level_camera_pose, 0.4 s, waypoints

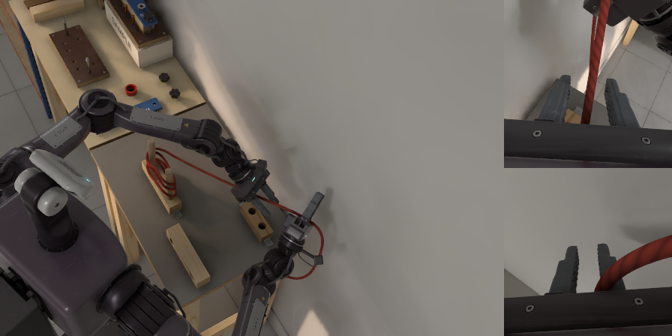R 305 1321 777, 45 -59 67, 32 81 49, 20. L 189 1429 803, 65 66 -39, -52 1 -85, 36. Base. Camera 1663, 8 84 54, 100 -10 0
R576830444545441567532581549020 L547857451565566461448501415036 B500500500

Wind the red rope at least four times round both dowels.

hold
